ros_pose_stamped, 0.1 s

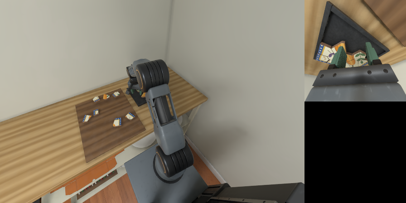R 573 -70 65, 4 -4 -100, 67 74 0, 53. Base. Camera 7 128 646, 56 -33 -76, -51 -86 0
pose: {position: {x: 0.5731, y: -0.0700, z: 0.0652}, orientation: {x: 0.359, y: 0.933, z: -0.011, w: 0.025}}
gripper: {position: 0.0530}
base: {forward: 0.0000, left: 0.0000, turn_left: 0.000}

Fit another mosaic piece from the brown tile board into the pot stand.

pose: {position: {x: 0.5950, y: -0.0239, z: 0.0661}, orientation: {x: 0.281, y: 0.959, z: -0.011, w: 0.043}}
base: {forward: 0.0001, left: 0.0000, turn_left: 0.000}
